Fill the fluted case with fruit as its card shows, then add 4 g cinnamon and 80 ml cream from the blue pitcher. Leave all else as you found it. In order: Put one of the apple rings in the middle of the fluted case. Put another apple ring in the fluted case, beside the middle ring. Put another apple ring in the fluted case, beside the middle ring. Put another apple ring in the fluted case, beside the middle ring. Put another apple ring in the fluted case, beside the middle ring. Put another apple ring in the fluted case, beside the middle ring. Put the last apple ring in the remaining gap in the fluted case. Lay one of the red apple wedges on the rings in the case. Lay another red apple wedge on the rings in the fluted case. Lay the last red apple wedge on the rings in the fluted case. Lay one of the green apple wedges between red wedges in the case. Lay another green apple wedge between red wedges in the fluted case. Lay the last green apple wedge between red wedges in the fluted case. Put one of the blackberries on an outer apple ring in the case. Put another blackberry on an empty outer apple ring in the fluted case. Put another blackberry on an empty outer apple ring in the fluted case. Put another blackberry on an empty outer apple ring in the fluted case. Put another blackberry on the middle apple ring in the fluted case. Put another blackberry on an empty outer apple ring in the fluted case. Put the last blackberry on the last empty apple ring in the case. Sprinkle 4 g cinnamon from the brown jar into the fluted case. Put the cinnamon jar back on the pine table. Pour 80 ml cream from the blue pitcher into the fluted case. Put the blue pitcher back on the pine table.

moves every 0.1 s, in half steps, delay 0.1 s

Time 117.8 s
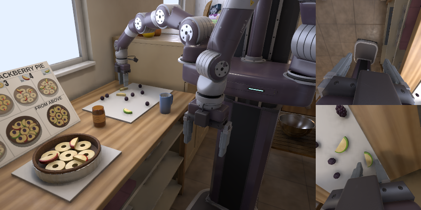C525 R450616572500600500433500574038e488522527 L533593381501600500419500559094e564474392

hold
R496510499500496500500e493510503 Le501500503
R491522499
R492526497
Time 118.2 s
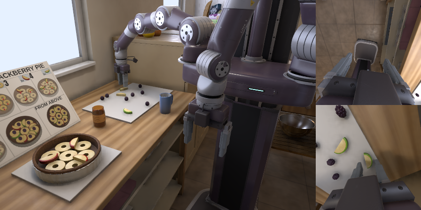C525 R448618572500600499431501573038e487524527 L533593381500600500419500559094e565475392

R498522499
R501516498
R503510499
hold
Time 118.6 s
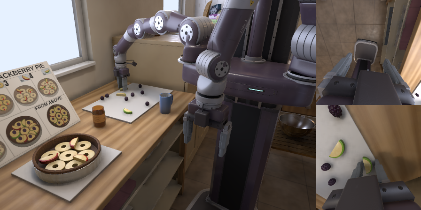C525 R448622572500600499431501573038e486529527 L533593381501600500419500559094e565475392

hold
R501498498502498501481
hold
R502498497500500500500
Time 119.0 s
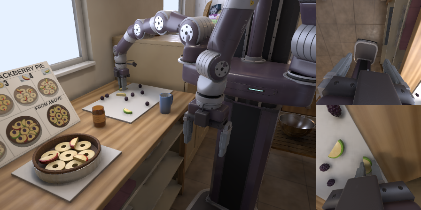C525 R448623572500600500431500572021e486528527 L533593381501600500419500559094e565475392

R502498497500500500496
hold
hold
R501494498
R502478497
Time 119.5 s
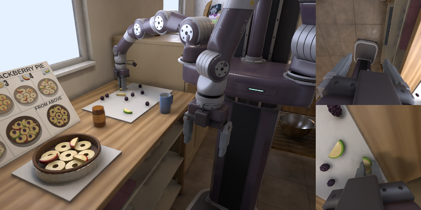C525 R448623572500600500431500572021e486528527 L533593381501600500419500559094e565475392

R503456492
R506432477500502500500
R511420459
R515430431498502499500
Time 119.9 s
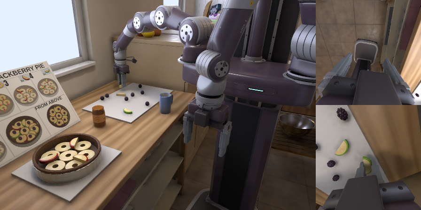C525 R448613569499600501432499573021e487512525 L533593381501600500419500559094e565475392

R519452407
R522474395498502499500
R523490390498504499500
R522496387
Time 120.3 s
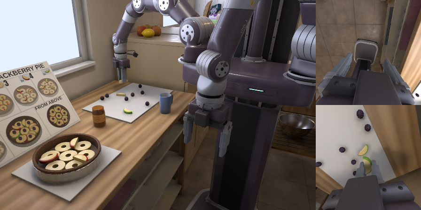C525 R453604550499600501433499574021e487494515 L533593381501600500419500559094e565475392

R522498387497502498500
R524500389497502501500
R524500389497502501500
R524498389497504501500
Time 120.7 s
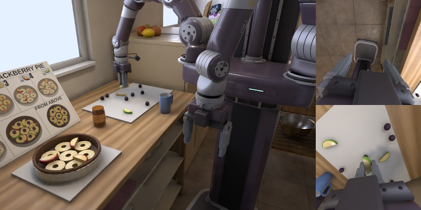C525 R457604527499600501434499575021e487486503 L533593381501600500419500559094e565475392

R522498387
R521500389498502499500
R520500388498502499500
R515500387497504501500
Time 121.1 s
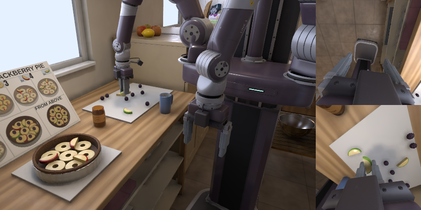C525 R461604506500600501436499577021e486482493 L533593381501600500419500559094e565475392

R506500386
R496500387497502501500
R486498387497502501500
R478498389497504501500
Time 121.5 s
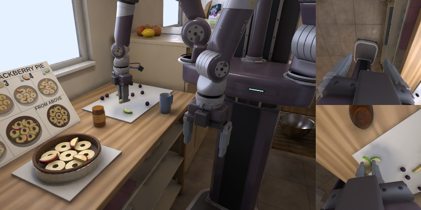C525 R462604480500600501438499578021e484480474 L533593380501600500419500559094e565475393

R468498390
R463500393498502499500
R460498394497502501500
R460498394497504501500
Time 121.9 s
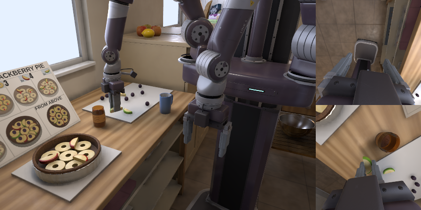C525 R455604458500600502440499580021e481482459 L533593380501600500419500559094e565475393

R460498394
R459498396497502501500
R461500397497502501500
R465504397497504501500
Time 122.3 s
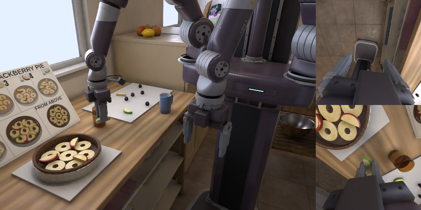C525 R446604436501600501441500581021e479487445 L533593380501600500419500559094e565475393

R468508401
R476514414498504503500
R485516430
R492514451499502502500
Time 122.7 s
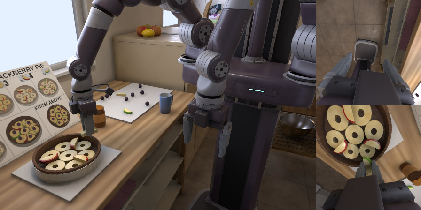C525 R440607417500600501443500582021e477494435 L533593380501600500419500559094e565475393

R497510469
R499506483
R502502494
hold
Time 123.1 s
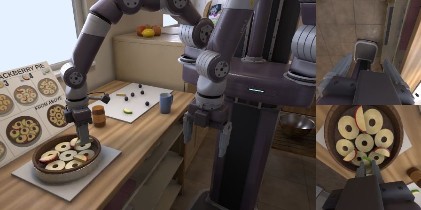C525 R439609411500600501444500583021e477497433 L533593380501600500419500559094e565475393

hold
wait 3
R503498502
hold
hold
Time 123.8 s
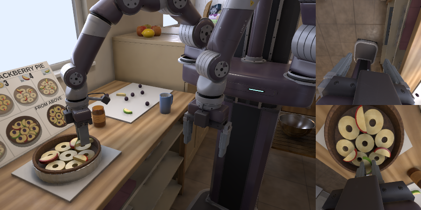C525 R439609411500600500444500583021e477497433 L533593380501600500419500559094e565475393

hold
R508506503
R508516506
R507522504
R503522502
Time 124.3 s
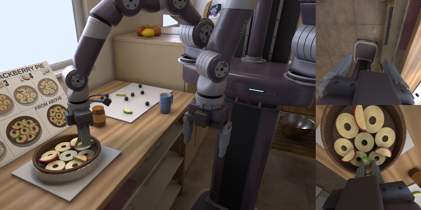C525 R440612412500600500444500583021e476499433 L533593380501600500419500559094e565475393

R504518501
R503510499499500502514
R502502501500500500509
hold
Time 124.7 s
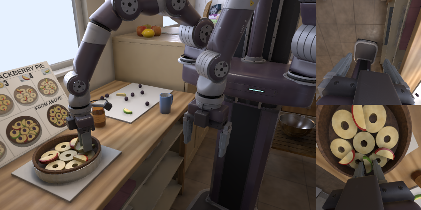C525 R440615412500600500444500583030e475501432 L533593380501600500419500559094e565475393

hold
R504494501
R504478501
R504458508499502502500
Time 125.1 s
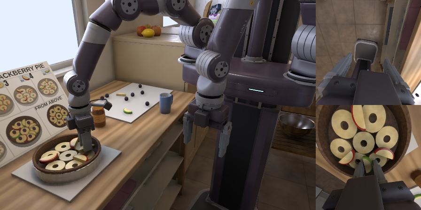C525 R440614412500600500444500583030e476500432 L533593380501600500419500559094e565475393

R510444531499512502500
R519442558500524500500
R525462584501534498500
R531484600501542498508
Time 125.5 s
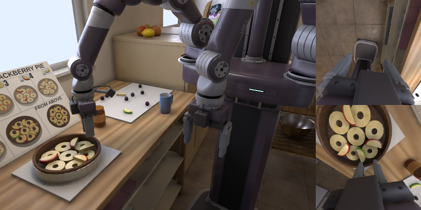C525 R443603423499600500457500590030e479488440 L533593380501600500419500559094e565475393

R533496609501546498500
R533498609500546500500
R535500610500548500500
R535500610501548498500
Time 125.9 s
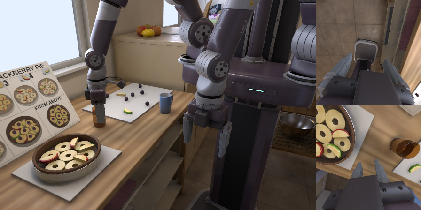C525 R449603446500600499490501599038e480483454 L533593380501600500419500559094e565475393

R534498612501546498500
R532498610503546499500
R533500609503546499500
R535506610503548499500
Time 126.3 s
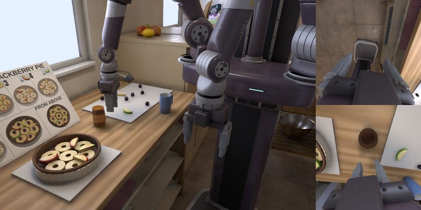C525 R456603469500600499524501597038e482481469 L533593380501600500419500559094e565475392

R534520604503546499500
R529534594502546501500
R524542576502546501500
R517544557501546498500
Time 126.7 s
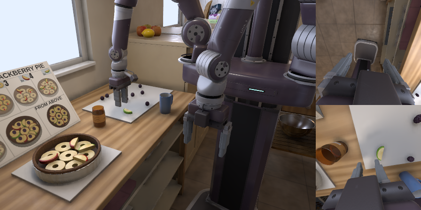C525 R462610488500600499555501584038e482485483 L533593381501600500419500559094e565475392

R512534539503540499500
R509522526502530501500
R506510513502518501500
R504504505
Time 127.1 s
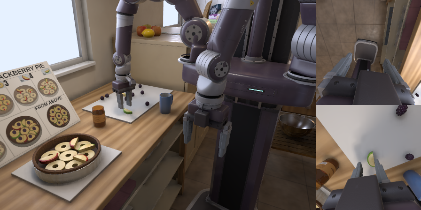C525 R463615494500600500572500569038e480490488 L533593380501600500419500559094e565475392

hold
hold
hold
R508510503500496500500
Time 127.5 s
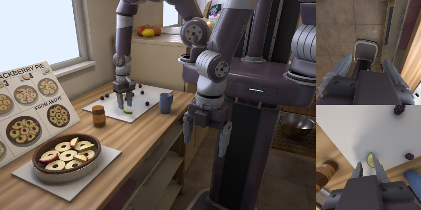C525 R463616494500600500573500569038e480490488 L533593380501600500419500559094e565475392

R513522506500494500500
R509526504
R503524502
R502518501
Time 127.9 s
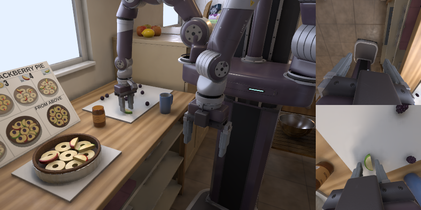C525 R464621495500600500571500571038e479495490 L533593381501600500419500559094e565475392

R503510499
hold
R503500499
R502498501500498500500
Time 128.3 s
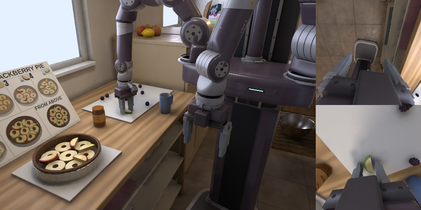C525 R465622495500600500571500571038e478497490 L533593380501600500419500559094e565475392

R502498501500498500481
hold
hold
R503498499499500502496
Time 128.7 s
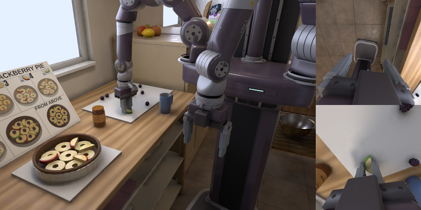C525 R464622495500600500570500571021e478497490 L533593380501600500419500559094e565475392

hold
R503498499500500500500
R501488498
R501468496
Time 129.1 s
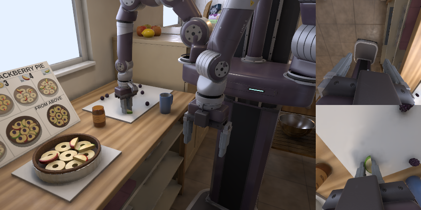C525 R465622495500600500570500571021e478496490 L533593381501600500419500559094e565475392

R499448480
R494434455500498500500
R487440429500494500500
R481460406498492499500
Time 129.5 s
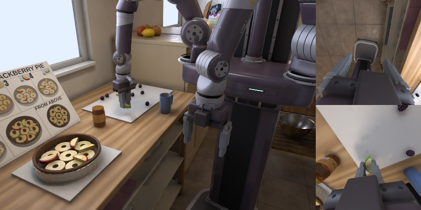C525 R463610486499600501569500573021e481485481 L533593381501600500419500559094e565475392

R478478393498490499500
R476492388498490499500
R474498388497490501500
R468498390497490501500
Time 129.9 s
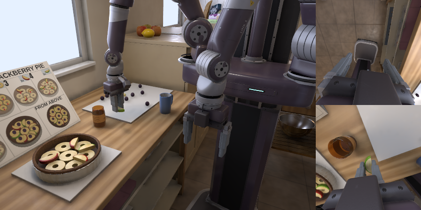C525 R457608464500600501564499577021e480484465 L533593380501600500419500559094e564475393

R459496393497490501500
R450498399497490501500
R440498407499490502500
R429498412499490502500
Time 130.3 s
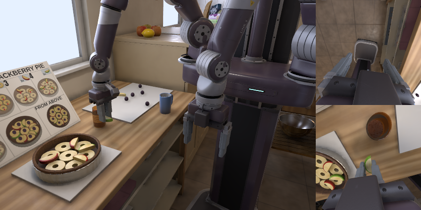C525 R446607443500600501558499582021e477488451 L533593380501600500419500559094e565475393

R423498417499490502500
R421498420497492501500
R421498423499492502500
R422500426499490502500
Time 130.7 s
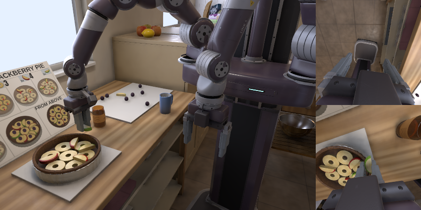C525 R429607426501600501552499585021e472497442 L533593380501600500419500559094e565475393

R430500432499490502500
R445502442499490502500
R461504454499492502500
R475504466498492503500
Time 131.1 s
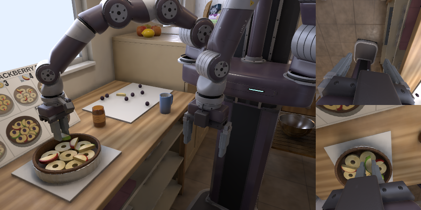C525 R417608413501600500546499589021e468510436 L533593380501600500419500559094e565474393

R487502479
R495500489
hold
hold
